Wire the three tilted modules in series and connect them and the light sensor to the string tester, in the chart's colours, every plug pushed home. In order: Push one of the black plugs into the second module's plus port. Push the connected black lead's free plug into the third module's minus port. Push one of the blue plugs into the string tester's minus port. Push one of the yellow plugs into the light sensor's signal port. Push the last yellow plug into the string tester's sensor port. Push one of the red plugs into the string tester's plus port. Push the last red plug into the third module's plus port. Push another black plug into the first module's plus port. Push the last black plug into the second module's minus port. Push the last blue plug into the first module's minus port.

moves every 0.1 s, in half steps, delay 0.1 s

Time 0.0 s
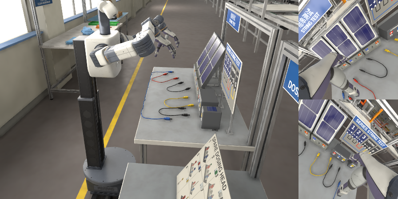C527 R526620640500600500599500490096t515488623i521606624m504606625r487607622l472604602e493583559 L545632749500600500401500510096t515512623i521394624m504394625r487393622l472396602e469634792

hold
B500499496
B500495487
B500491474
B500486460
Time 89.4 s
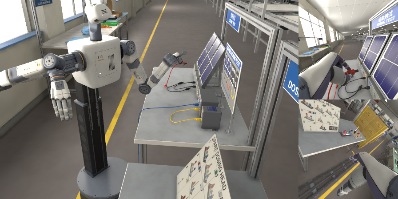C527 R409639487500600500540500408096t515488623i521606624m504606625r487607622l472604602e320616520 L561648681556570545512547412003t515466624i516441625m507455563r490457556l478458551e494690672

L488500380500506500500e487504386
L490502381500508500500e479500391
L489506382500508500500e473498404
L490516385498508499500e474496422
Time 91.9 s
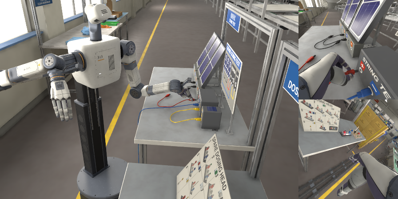C527 R409639487500600500540500408096t515488623i521606624m504606625r487607622l472604602e320616520 L578705650562579496494500400003t515466624i516441625m507455563r490457556l478458551e479695665

L519504501
L514508504
L509508504
L506508502
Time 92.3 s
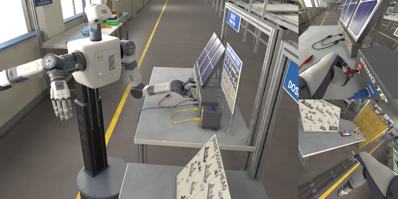C527 R409639487500600500540500408096t515488623i521606624m504606625r487607622l472604602e320616520 L581706650561579495493500400003t515466624i516441625m507455563r490457556l478458551e481695665

L507502499
L508498497
hold
hold
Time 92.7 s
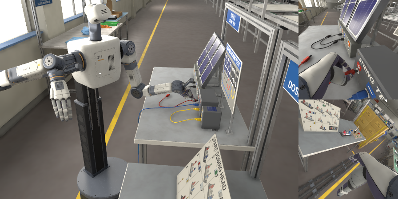C527 R409639487500600500540500408096t515488623i521606624m504606625r487607622l472604602e320616520 L582706650562579495493500400003t515466624i516441625m507455563r490457556l478458551e482695664

hold
L506500496t505470486i506530485r500499500
L512500492
L518502488
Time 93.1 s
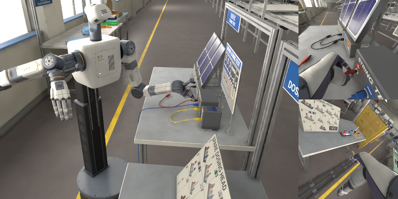C527 R409639487500600500540500408096t515488623i521606624m504606625r487607622l472604602e320616520 L583706650561579495493500400003t515465624i516441625m507455563r490457556l478458551e482695664

L519504486
L519502486
L521504485
L525506482
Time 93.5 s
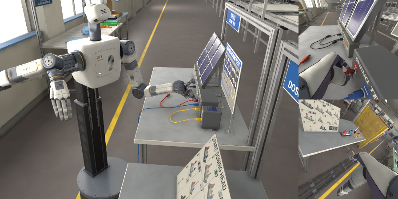C527 R408638487500600500540500408096t515488623i521606624m504606625r487607622l472604602e320616520 L584706649561579496494500400002t515464623i515439626m507455563r490457556l478458551e484694662

L523506481t505474488i507533483
L520504483t505473488
L520506484
hold
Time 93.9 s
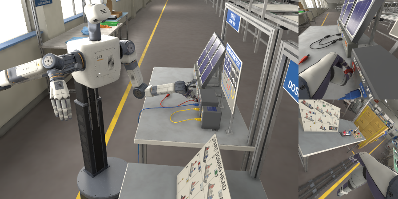C527 R408638487501600500540500408096t515488623i521606624m504606625r487607622l472604602e320616520 L586706648561579497494500400000t512460622i515436626m507455563r490457556l478458551e486694661

hold
L516506487
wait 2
L509504495e502498510
L500502500
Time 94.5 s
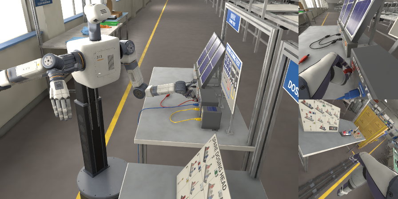C527 R408638487500600500540500408096t515488623i521606624m504606625r487607622l472604602e320616520 L586706648561579497494500400000t511458621i515434626m507455563r490457556l478458551e486694660

L496502505
L495500507
L494500504
Lt505474487i507535484
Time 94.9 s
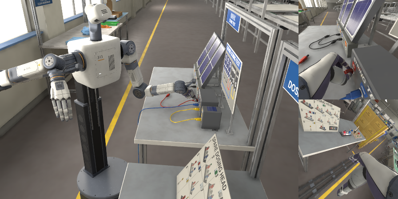C527 R409639487500600500540500408096t515488623i521606624m504606625r487607622l472604602e320616520 L586706648562579495493500400000t513461623i515437626m507455563r490457556l478458551e485694663

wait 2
Lt502486494i503518494
L493500501t500499500i500499500
Lt500502500i500497500
L490496502t500503500i499496500
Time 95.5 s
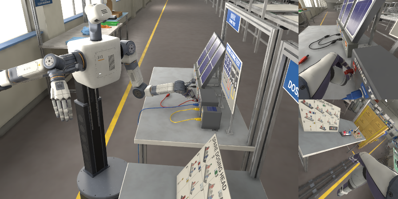C527 R409639487500600500540500408096t515488623i521606624m504606625r487607622l472604602e320616520 L585706649562579495493500400003t513463623i515436626m507455563r490457556l478458551e484694663

L490488502t500511500i499491499m500500502r500501502l500501501
L486480503t501519500i500488499m500502506r500500504l501502505
L477470508t501516501i500492499m500501504r500501504l500502504
L467460516500498500500t501509501m499500506r500503504l501502506
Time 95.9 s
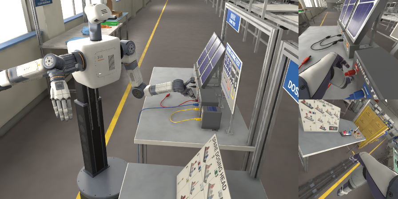C527 R409639487500600500540500408096t515488623i521606624m504606625r487607622l472604602e320616520 L583703649561579495493500400021t514477624i515426625m507456566r490457559l478460553e483694664

L459460526500490500500t501502501m499500506r500503504
L455468535500482500500r500501504l501500504e486502507
L452478543500470500500m500501504r500499503l500500502e488502502
L453484545500464500500m500500502r500500502
